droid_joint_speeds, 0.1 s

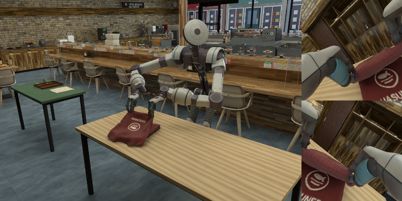R joints 82 61 -76 111 6 -43 77, 796 -258 168, 47 6 -88, 87 11 47, 0, tips 20 43 153, 30 62 155, 3 61 154. L joints 77 22 -73 107 -9 -88 78, 768 -58 165, 47 6 -88, -88 -11 -47, 2, tips 24 -41 154, 30 -63 155, 7 -64 155. Torso joints 450. Base. Camera 2315 1165 909, -75 -59 -30, -61 79 -4

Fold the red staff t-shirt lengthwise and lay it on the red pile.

[-0.35, 0.08, 0.10, 0.13, -0.58, 0.00, 0.34, 1.00, 0.000, 0.000, 0.000, 0.000, 0.000, 0.000, 0.000, 0.000, 0.000, -0.15, 0.04, -0.16, 0.10, -0.33, -0.03, 0.19, 1.00, 0.000, 0.000, 0.000, 0.000, 0.000, 0.000, 0.000, 0.000, 0.000, -0.003, 0.000, 0.000, 0.00]
